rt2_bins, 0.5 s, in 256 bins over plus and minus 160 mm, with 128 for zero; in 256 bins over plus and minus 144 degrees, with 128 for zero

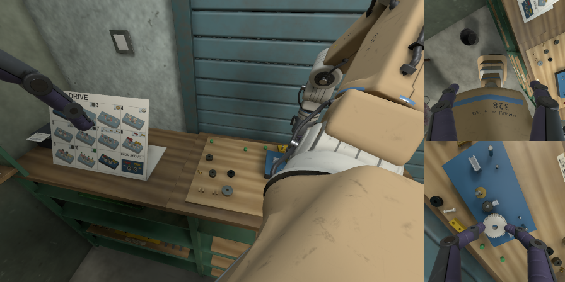R 95 -621 103, 0 0 -100, 19 98 0, 34, tips 0 -25 146, 0 26 146. L 280 -46 437, 0 0 -100, 0 -100 0, 126, tips 0 75 146, 0 -74 147. Base. Head -54 40. Camera 67 -73 543, 44 -62 -65, -81 -58 0

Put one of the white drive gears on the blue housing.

0 129 127 120 128 128 128 216 128 128 128 128 128 128 128 128 128 128 128 128 0 128 128 128 128 128 128 128 128 128 128 128
